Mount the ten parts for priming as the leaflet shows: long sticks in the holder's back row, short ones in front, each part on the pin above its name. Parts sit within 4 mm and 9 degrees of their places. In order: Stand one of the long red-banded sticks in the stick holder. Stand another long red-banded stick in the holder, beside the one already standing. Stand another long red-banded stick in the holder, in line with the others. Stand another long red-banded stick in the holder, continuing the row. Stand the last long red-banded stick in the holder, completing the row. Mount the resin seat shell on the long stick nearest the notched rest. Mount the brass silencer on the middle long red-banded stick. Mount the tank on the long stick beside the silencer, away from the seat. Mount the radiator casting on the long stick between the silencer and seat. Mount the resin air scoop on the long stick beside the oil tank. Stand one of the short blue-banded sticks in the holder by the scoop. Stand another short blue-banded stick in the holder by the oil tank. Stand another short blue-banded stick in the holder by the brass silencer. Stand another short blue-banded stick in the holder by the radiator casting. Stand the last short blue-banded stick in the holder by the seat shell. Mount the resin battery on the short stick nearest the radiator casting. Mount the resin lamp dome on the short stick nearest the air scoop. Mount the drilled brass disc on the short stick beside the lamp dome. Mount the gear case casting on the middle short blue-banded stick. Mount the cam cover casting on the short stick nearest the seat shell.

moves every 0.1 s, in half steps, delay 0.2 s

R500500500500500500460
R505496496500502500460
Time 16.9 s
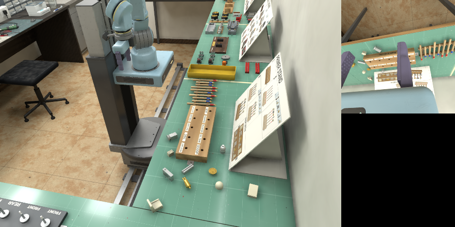C537 R448619499500600500522500598072e455536574

R513490492500508500460
R535496483500522497460
R559510473498540496469
R578524467498556496500
R584532469498566496500
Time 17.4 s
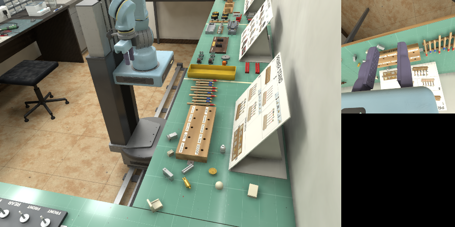C537 R452618497501600499530500595030e456537573

R583538471496574495500
R579538476494578495500
R574538480494578495500
R570538482494578498500
R568540485494580498500
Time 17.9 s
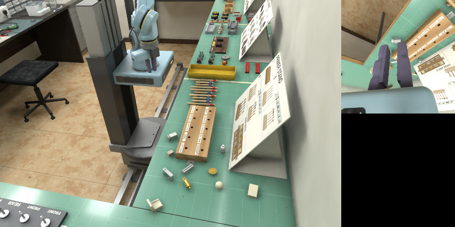C537 R476627489503600494585501553013e467541566

R567540489493580500500
R565540492493582500500
R570544496493586500500
R569546500493588503500
R571550504492592504500
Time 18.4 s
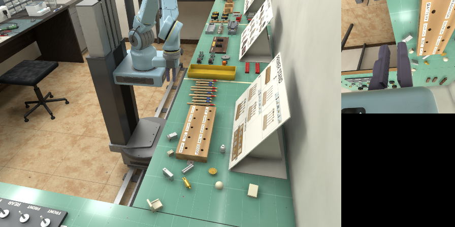C537 R495639485497599487598500478013e485548563

R573554508494592505500e615574514
R572556513494590505500
R574560521495588506500
R573566528497588508500
R566570535498580506500
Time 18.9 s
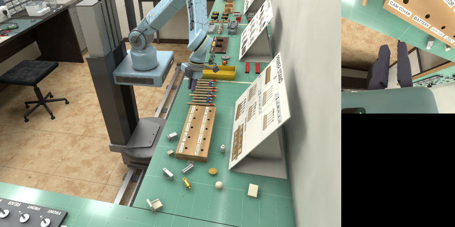C537 R513652487483598489553500415013e514566565

R558574539499570504500
R534560532500548503500
R509544519499526502500
R497526508500510500500
hold
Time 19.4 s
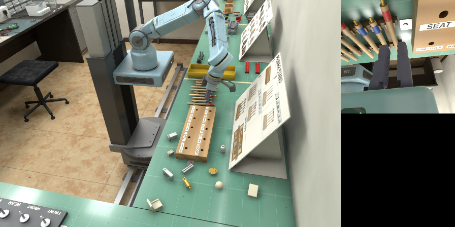C537 R529670496474597503487500401013e533588569

hold
hold
R497502500
R492512501
R484524501
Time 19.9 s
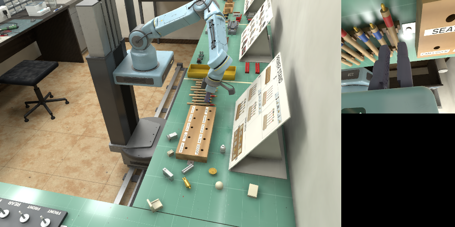C537 R529674497474597504483500401013e534590569

R484528501
R489526502
R493520503
R496514502
hold
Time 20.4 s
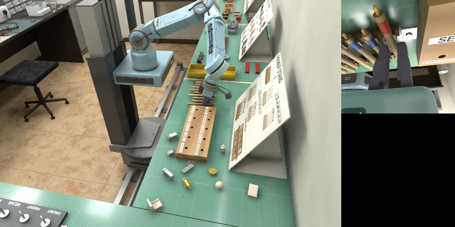C537 R525680498474597504483500401013e535592568

hold
hold
R502500501500500500487
hold
hold
hold
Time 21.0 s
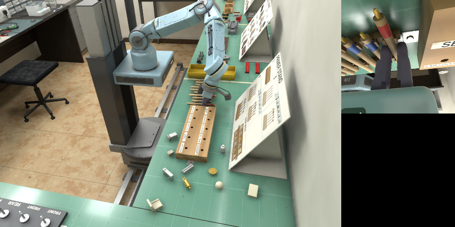C537 R525681498474597504483500401010e535593568

hold
hold
R500486500
R500468497500500497500
R498452479498502486500
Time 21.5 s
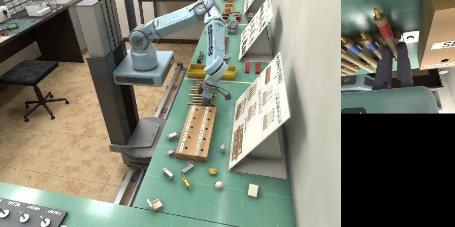C537 R525681498474597504483500401008e535593568

R496442455496504475500
R495440432493506463500
R494444419490506453500
R494454416489506450500
R495460418488508452500
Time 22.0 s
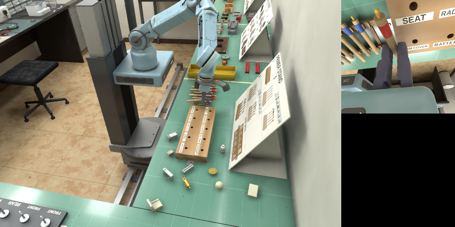C537 R525668489492600501480500402008e526582562

R497468426488508455500
R497470429487506453500
R495474432486506455500
R496476433487506456500
R496478430487506456500
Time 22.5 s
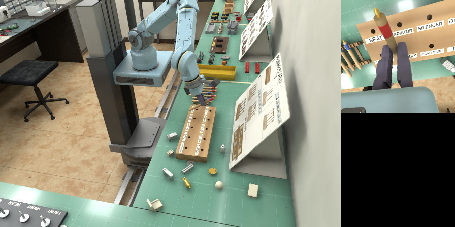C537 R523656466540591489473500404008e508574546

R496478428486506455500
R493480424484506454500
R491482417482508453500e453538439
R490486409481508452500
R490492404481508452500
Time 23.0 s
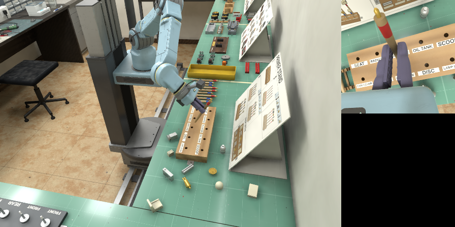C537 R522650446572565475467500406008e493576531

R487502409483506458500
R487512422486506465500
R492522450490504476500
R496526475494502488500
R501516491496502495500
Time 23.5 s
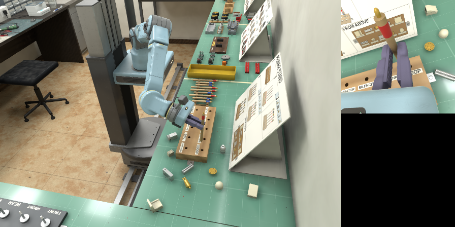C537 R519649423588530463461499408008e480593514

R501508498
hold
hold
R502514501
R502526501501498498500
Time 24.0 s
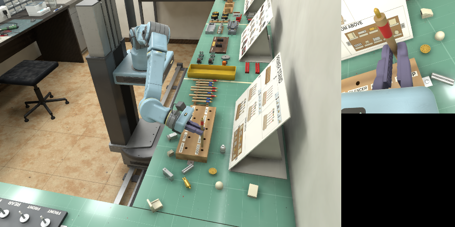C537 R519652421589526461460499408008e478599511

R500532500
R499532502
R500530500
R500528500
R500520500
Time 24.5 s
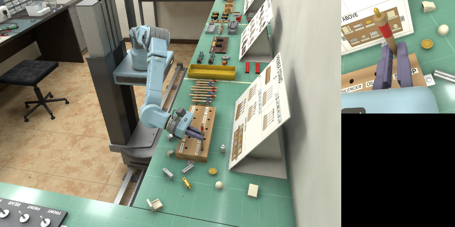C537 R519659421589525462461499408008e478603510

R500512500
hold
hold
R500502500502500501510
R500502500502500501505
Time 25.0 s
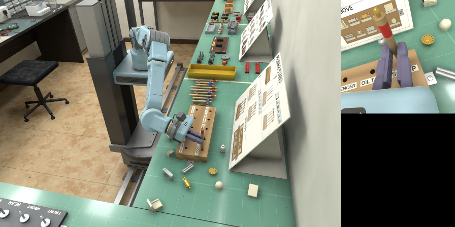C537 R519663421589525462461500408008e477606509

R500500500
hold
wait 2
R498498499
R496498499
R490498500
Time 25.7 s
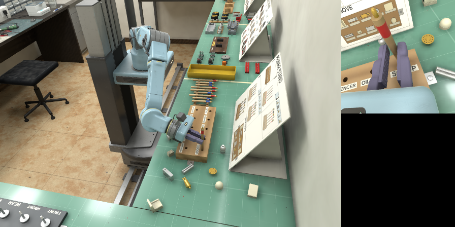C537 R519663421589526462461500408014e477606509

R480494508
R470490518500500503500
R460484538503498512500
R457482560509496521500e510426534
R473480584512496531500
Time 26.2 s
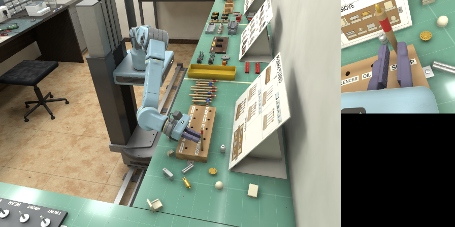C537 R514662423589527462461500408014e476602509

R498484602516494539500
R518490612519492546500
R527498613521492552500
R535502612521490557500
R535504605519492556500
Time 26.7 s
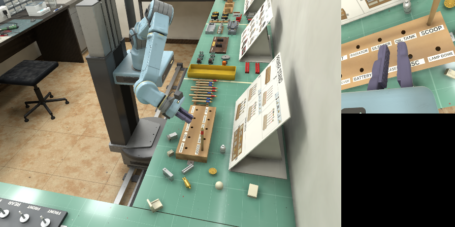C537 R510658446577556471465499406014e484579524

R534506593517492552500
R532508585515492548500e574490578
R531510579514494545500e575502577
R533512581512494545500
R531514579510494544500
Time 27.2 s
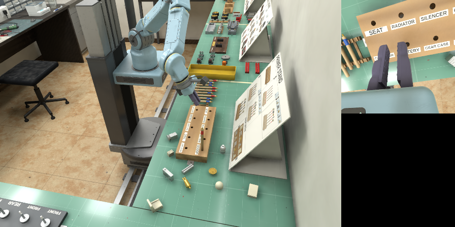C537 R518659473543590488473500404014e504568547

R533516581512494545500
R539522590510494547500
R538528594509494546500
R535536595510494541500
R529542586509494536500
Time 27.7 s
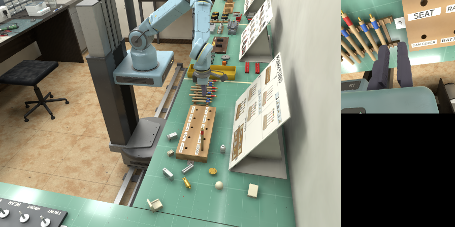C537 R527663496503600499479500402014e523573569

R514540559504496525500
R497532528502498511500
R493518507502500504500
hold
hold
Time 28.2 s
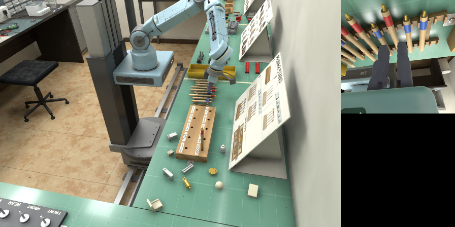C537 R532673515476597504483499401014e535583583

hold
R492512501
R482524504
R482530504
R488528503
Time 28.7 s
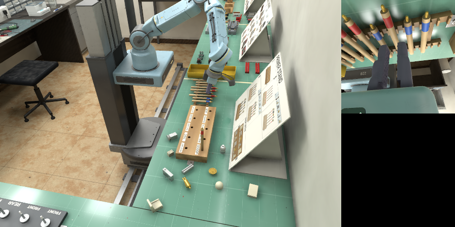C537 R532674515475597504483500401014e535584583

R493520500
R497512500
R500506500
hold
hold
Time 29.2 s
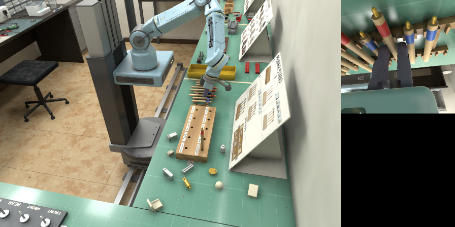C537 R528681516475597504483500401014e537587582

hold
R500500503500500500486
hold
hold
hold
hold
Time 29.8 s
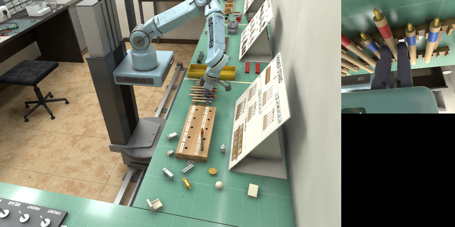C537 R528681516475597504483500401010e537587582

hold
R500484500
R499464494500500497500
R497448473498500486500
R497440446494502474500
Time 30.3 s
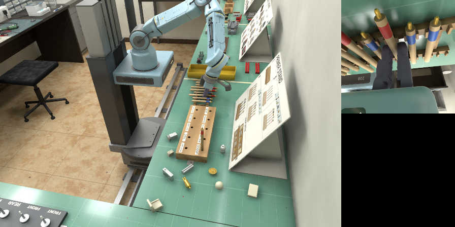C537 R528680516475597504483500401008e536586582

R495438422492502460500
R496444410491502451500
R495452408489502447500
R496460413489502447500
R497466419490502449500
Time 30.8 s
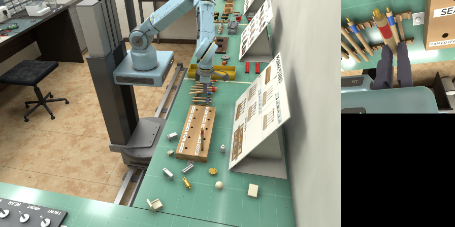C537 R527664500503600499481500402008e523572570

R496470420489500450500e436488429
R497470416489500447500
R496472413488502445500
R495472405486502441500
R494474399487502439500
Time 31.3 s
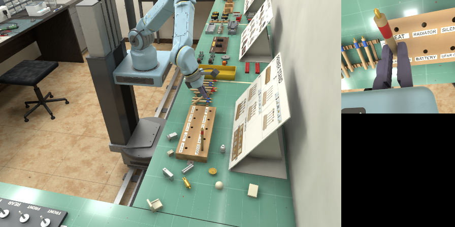C537 R527655480544589491480499402008e504566551

R490480391487502439500
R488486390485502442500
R487498399486502451500
R487510412490502459500
R491522441496502472500
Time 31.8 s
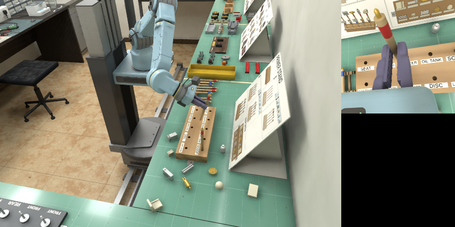C537 R524648449586547480478499402008e485577526

R497526470496500485500
R500518490497500493500
hold
hold
hold
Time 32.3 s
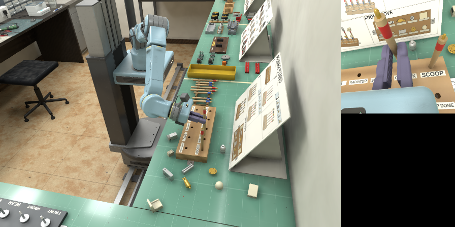C537 R522652435594526478477499403008e477592514

R503514500
R502526501
R500532500
R500532500
R500532500
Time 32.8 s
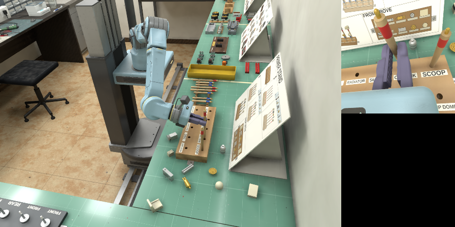C537 R523655436594526478477499403008e478594513

R500528500
R500520500
R500512500
R500506500
R500502500
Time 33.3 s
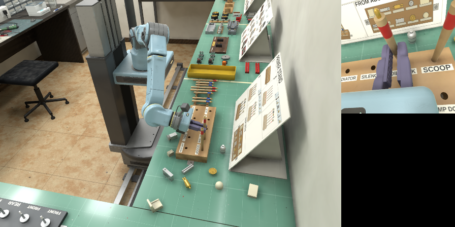C537 R523663436594526478477499403008e478599511

hold
hold
R500502500500500500510
R500502500500500500505
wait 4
R500498500
